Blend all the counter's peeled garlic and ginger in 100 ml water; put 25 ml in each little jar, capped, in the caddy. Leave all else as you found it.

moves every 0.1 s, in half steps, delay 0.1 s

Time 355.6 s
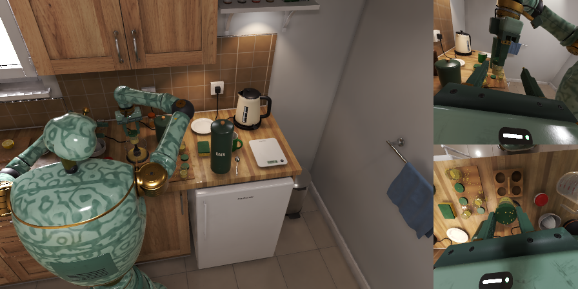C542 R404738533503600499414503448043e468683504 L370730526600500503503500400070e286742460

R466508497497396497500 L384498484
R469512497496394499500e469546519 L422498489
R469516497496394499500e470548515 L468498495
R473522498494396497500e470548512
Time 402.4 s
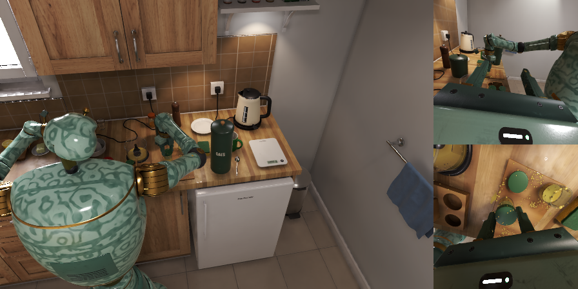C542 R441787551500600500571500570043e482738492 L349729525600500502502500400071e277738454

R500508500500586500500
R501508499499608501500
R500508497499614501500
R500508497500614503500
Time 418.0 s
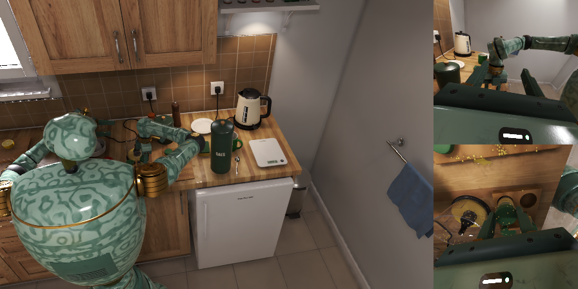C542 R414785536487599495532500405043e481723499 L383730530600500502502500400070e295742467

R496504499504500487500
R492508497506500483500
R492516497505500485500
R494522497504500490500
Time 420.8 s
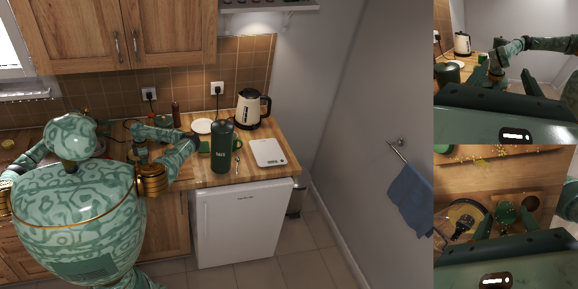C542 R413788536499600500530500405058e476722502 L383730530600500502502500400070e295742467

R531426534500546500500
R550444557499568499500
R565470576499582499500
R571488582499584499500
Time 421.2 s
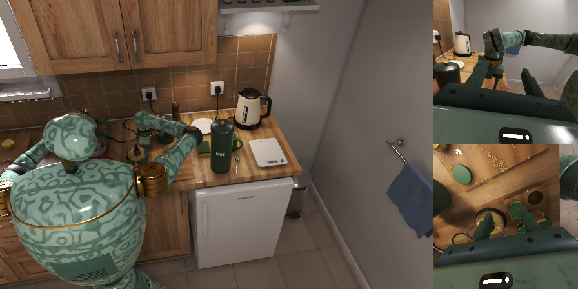C542 R422777547499600500486500401058e478714502 L383730530600500502502500400070e295742467

R571506582500584500500
R568524579500584500500
R558548566500576500500
R540574547501562499500
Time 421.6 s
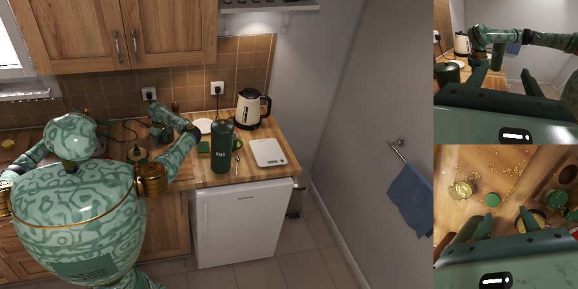C542 R436781563499600499433499426058e475716503 L384730530600500502502500400070e295742467

R522570526501542499500
R508540509
R501510501
hold
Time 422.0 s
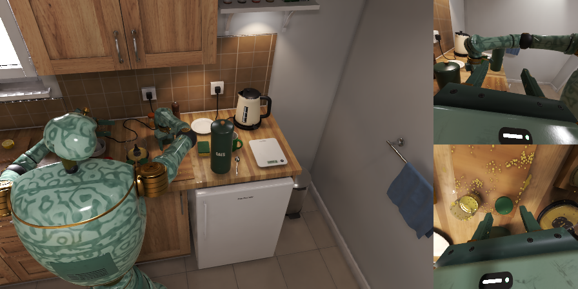C542 R439790567499600500420499439058e472720504 L383730530600500502502500400070e295742467

hold
hold
hold
hold
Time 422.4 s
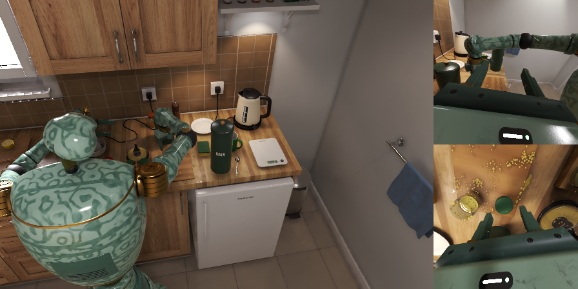C542 R439790567500600500421500439058e472720504 L383730530600500502502500400070e295742467

R503528497
R506552497
R504554496
R503532497
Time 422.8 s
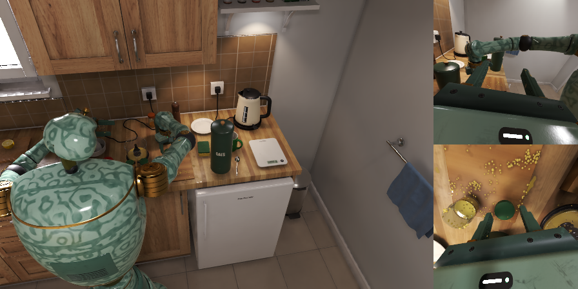C542 R440798566500600500421500439058e470724503 L384730530600500502502500400070e295742467

R501514499
R501504499
hold
hold
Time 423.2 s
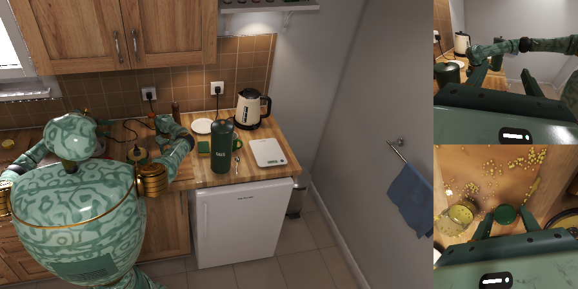C542 R440800566500600500421500439058e470725503 L383730530600500502502500400070e295742467

hold
hold
hold
R500500500500500500460
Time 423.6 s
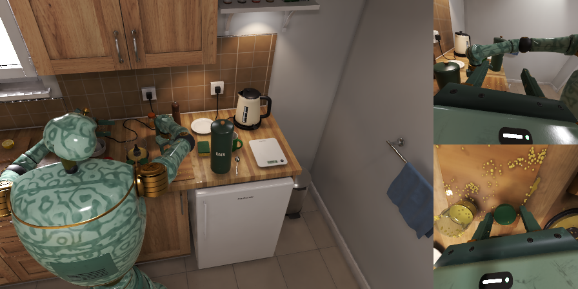C542 R440800566500600500421500439058e470725503 L383730530600500502502500400070e295742467

R500500500500500500460
R499500499500500500490
R499500499500500500490
R501500499500500500490
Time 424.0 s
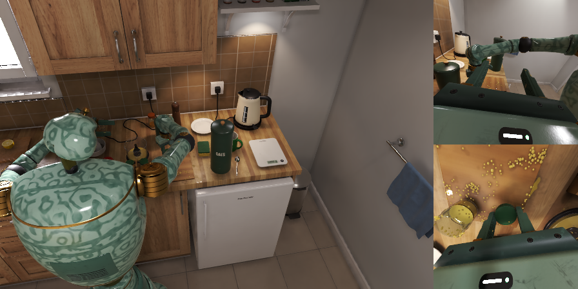C542 R440800566500600500421500439043e469725503 L384730530600500502502500400070e295742467

hold
hold
hold
R501486496500498500500
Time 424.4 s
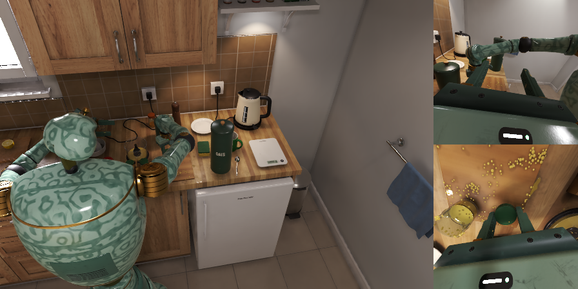C542 R440800566500600500421500439043e470725503 L383730530600500502502500400070e295742467

R507446485501488504500
R516410468503474509500e580450482
R532398447503464511500
R545406431503456514500
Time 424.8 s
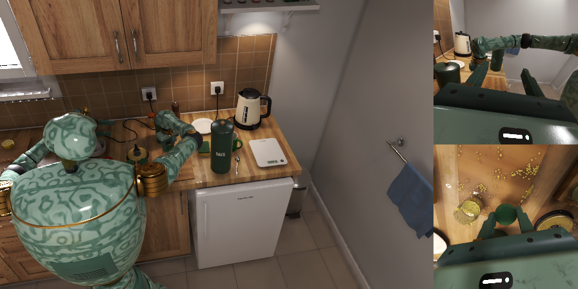C542 R443786560495600502431498427043e484717499 L383730530600500502502500400070e295742467

R558416433504452516500
R564434457505452514500
R559480518505454514500
R545522573508454514500
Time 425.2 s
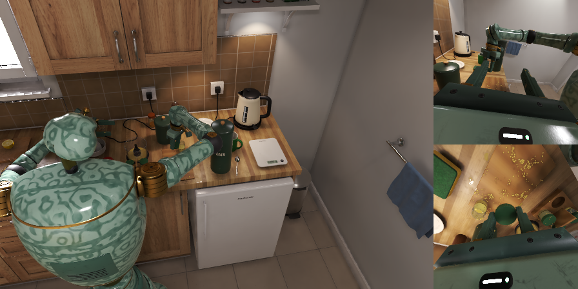C542 R455773553483599502460495409043e499713489 L384730530600500502502500400070e295742467

R525544598510456513500
R512544596513460510500
R506530561510476507500
hold
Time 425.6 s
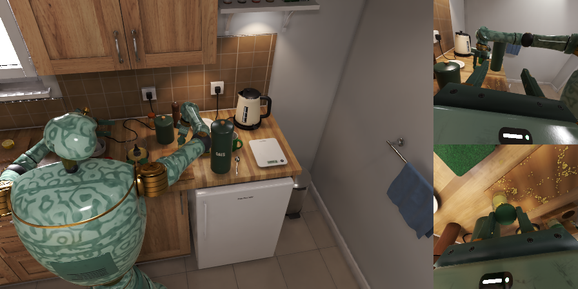C542 R459781571474597502486498401043e485720498 L383730530600500502502500400070e295742467

hold
R500498500501500499500
L500500500
hold
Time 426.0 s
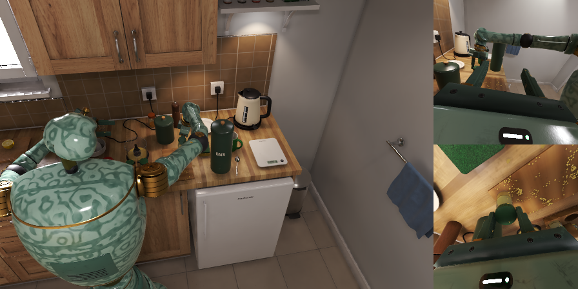C542 R459782571474597503486500401043e484720498 L384730530600500502502500400070e295742467

hold
hold
R500502500
R499508501
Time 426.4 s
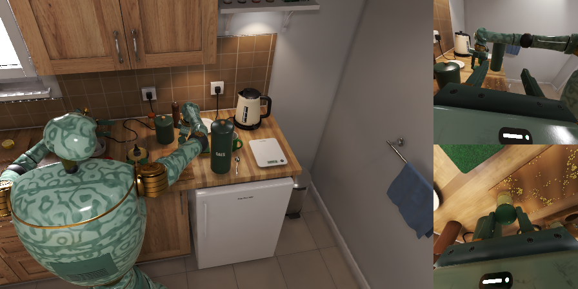C542 R459782571474597503486500401043e484720499 L384730530600500502502500400070e295742467

R499512499
R499514499
R496508499
R492504500500502497500
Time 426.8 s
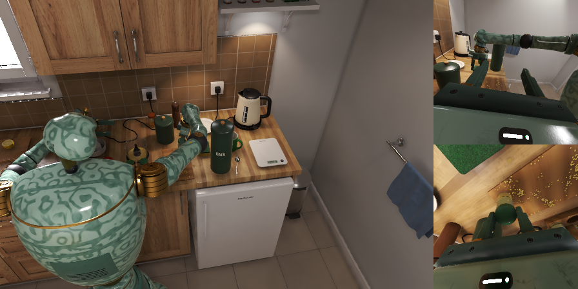C542 R459784571474597503486500401043e483721499 L384730530600500502502500400070e295742467

R492502500497502486500
R496504499496500473500
R499506499495500466500
R500506500495500466500
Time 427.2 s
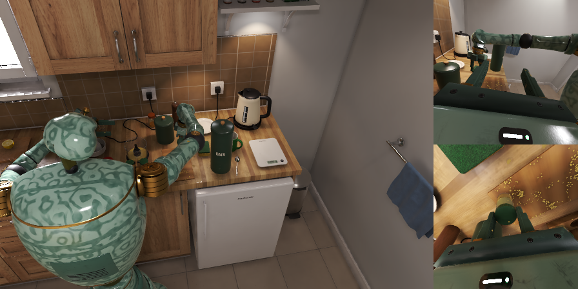C542 R458785572490600501485500401043e479720501 L384730530600500502502500400070e295742467

R500508500498500477500
R500510500500506492500
R501510499500544500500
R500506497500584500500e499494501
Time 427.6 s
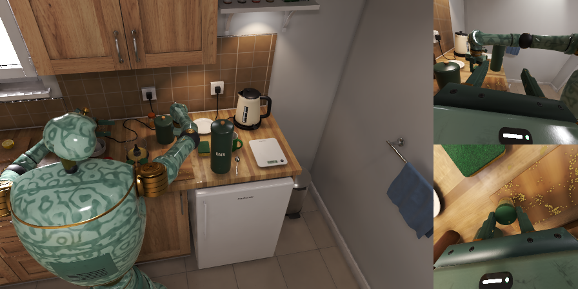C542 R458787572500600500474500404043e475720503 L384730530600500502502500400070e295742467

R499508499500604500500
R500508500500610500500
R500508500500610503500
R497508500501610501500
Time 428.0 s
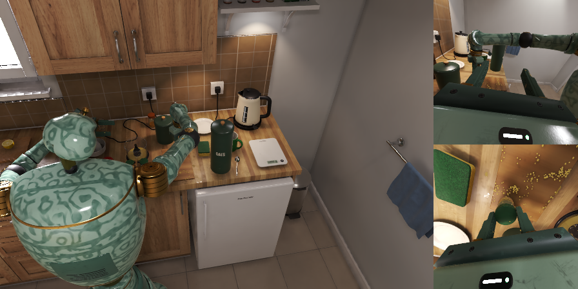C542 R458787572500600500415500448043e475719503 L383730530600500502502500400070e295742467

R497508500500610500500e500492500
R497508500500610500500e497490503
R499508501500612503500e497492503
R499508501500610503500
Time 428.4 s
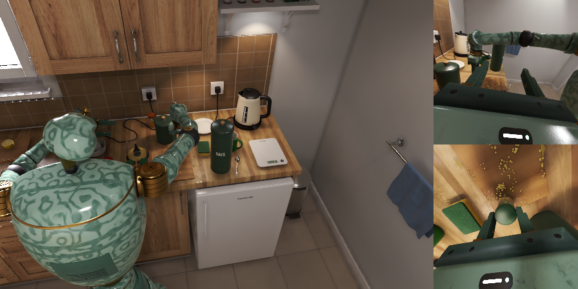C542 R458787572500600500403500523043e475716503 L383730530600500502502500400070e295742467

R499508501500612500500
R499508501500612500500
R499508501500612500500
R500508500501610501500
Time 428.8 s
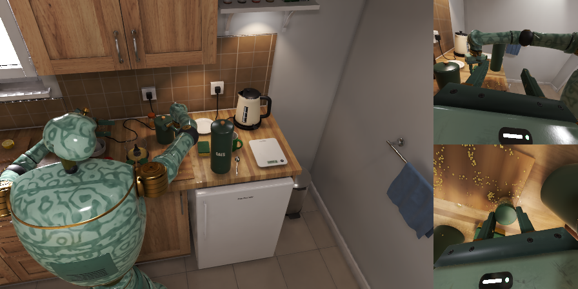C542 R458787572500600499448501585043e474716504 L383730530600500502502500400070e295742467

R500508500501612501500
R500500500501602501500e504486501
R500462500
R499422499500502500500
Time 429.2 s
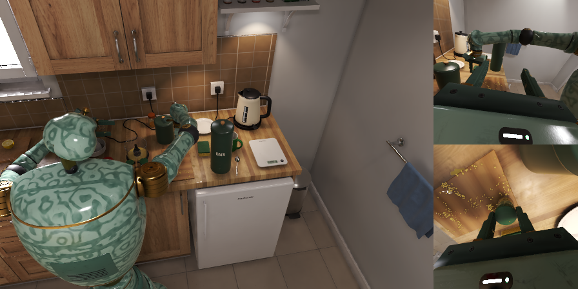C542 R458785572500600500509500600043e475712504 L383730530600500502502500400070e295742467

R493418493500448500500
R489444486500414500500
R485464484500398500500
R482468481500392500500
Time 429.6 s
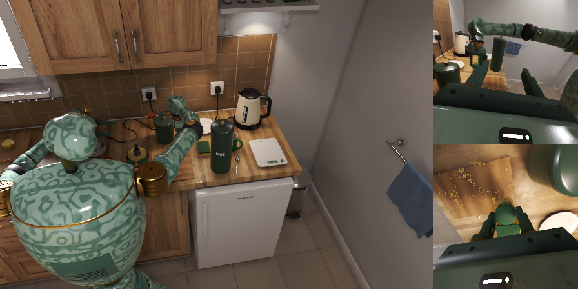C542 R456772570500600500458500591043e480707502 L383730530600500502502500400070e295742467

R479472478499394499500
R476474476499394499500
R475476474500394500500e513494496
R476476476500392500500
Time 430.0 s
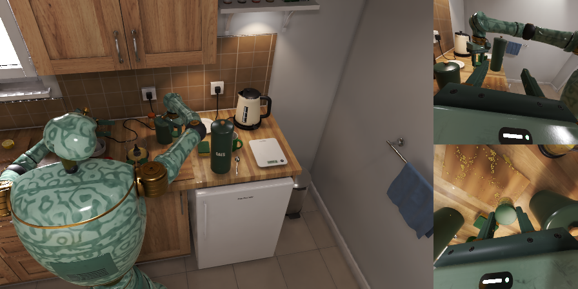C542 R451767565500600500406500535043e483706501 L383730530600500502502500400070e295742467

R476476476500394500500
R475476474500394500500
R476476473500394500500
R476476476499394499500
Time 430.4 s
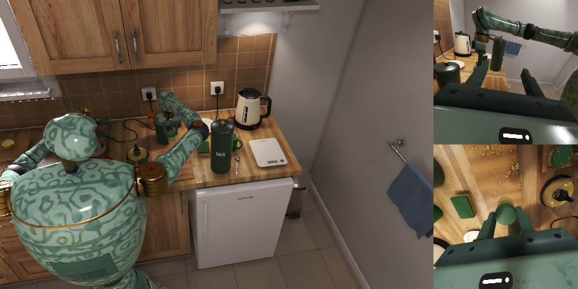C542 R446762560500600500408500460043e486707500 L384730530600500502502500400070e295742467

R476476476500394497500
R475478474501392499500
R475478474500392500500
R476476476500394500500
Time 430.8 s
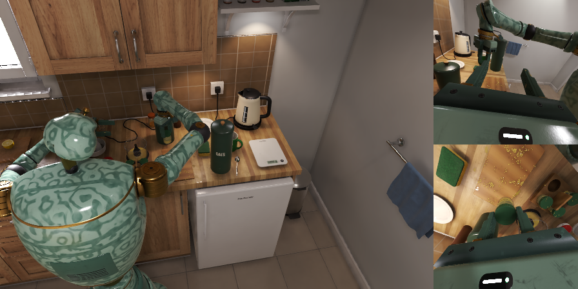C542 R441757555500600500462500407043e486708499 L383730530600500502502500400070e295742467

R476476476500394500500
R476476476500394500500
R475476474499394499500
R475476474501394499500
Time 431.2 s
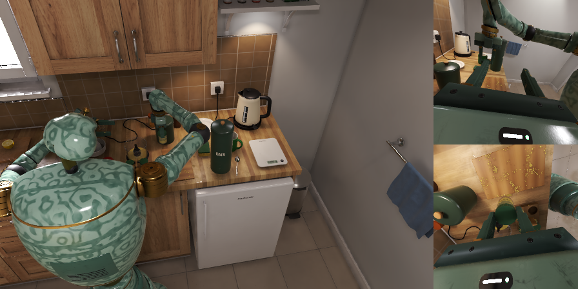C542 R436753550500600500537500407043e486709499 L384730530600500502502500400070e295742467

R475476474501392499500
R475476474500392500500
R476476476499392499500
R476476476500394500500
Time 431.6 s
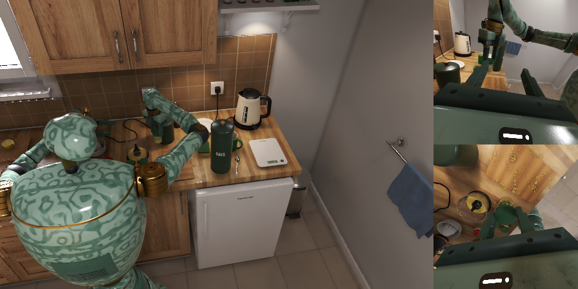C542 R431748545500600500591500459043e484711500 L384730530600500502502500400070e295742467

R475476474500394500500
R476478473501394499500
R476478476501394499500e489496505
R476476476500392500500e493484504 L507504499
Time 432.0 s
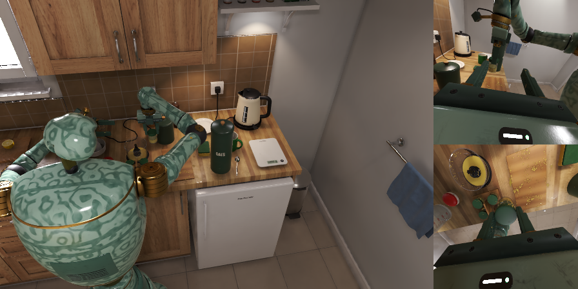C542 R426743540500600500594500535043e482711501 L384730530600500502502500400070e295742467

R476474476500394500500e496474504 L545532504
R476478473500394500500e496474504 L586564509
R476476476500394500500e491478506 L610580510
R478478477500400500500e489486505 L606576509
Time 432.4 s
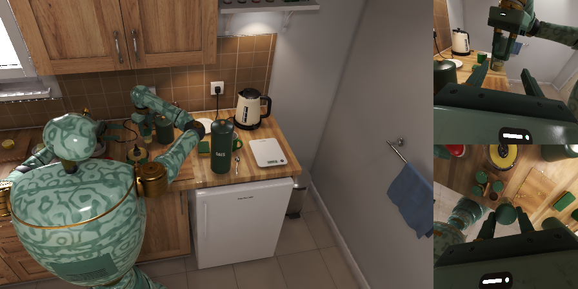C542 R421739535500600500543500590043e481706502 L398740532600500501501500400070e306746469

R485486484500436500500 L568550504
R494492494500474500500 L525518500
hold
R499498499
